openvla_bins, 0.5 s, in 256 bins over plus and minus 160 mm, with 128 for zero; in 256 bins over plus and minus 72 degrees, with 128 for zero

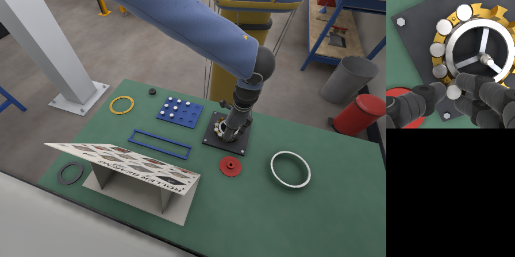R 165 29 752, 1 57 82, 72 -58 39, 10, tips 0 -17 177, 15 15 178, -15 16 178. Base. Camera 707, 0 -56 -83

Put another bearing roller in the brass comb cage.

128 128 128 128 128 128 34 128 124 128 128 132 128 128 131 128 128 128 128
